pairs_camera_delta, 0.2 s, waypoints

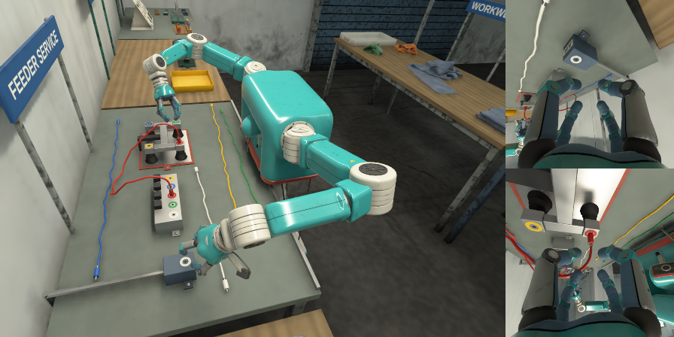R -327 -205 1177, 29 95 10, 90 -23 -36, 37, tips 0 -25 123, 25 0 123, 0 26 123, -26 0 123. L -135 199 688, -60 43 68, 6 87 -50, 37, tips 0 25 123, 25 0 123, 0 -25 123, -25 0 123. Base. Camera 782, 7 -77 -63

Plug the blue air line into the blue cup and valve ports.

R: position x=-23 y=-35 z=-1 rotation rx=+6.0 ry=-3.3 rz=+3.1 grip=-1 thumb thumb_x=+0 thumb_y=+0 thumb_z=+0 middle middle_x=+0 middle_y=+0 middle_z=+1 ring ring_x=+0 ring_y=+0 ring_z=+1 | L: position x=-31 y=-1 z=+8 rotation rx=-7.1 ry=+5.2 rz=+0.0 grip=+1 thumb thumb_x=+0 thumb_y=+0 thumb_z=+0 index index_x=+0 index_y=+0 index_z=+0 middle middle_x=+0 middle_y=+0 middle_z=+0 ring ring_x=-1 ring_y=+0 ring_z=+0 | base forward=+0 left=+0 turn_left=+0.0
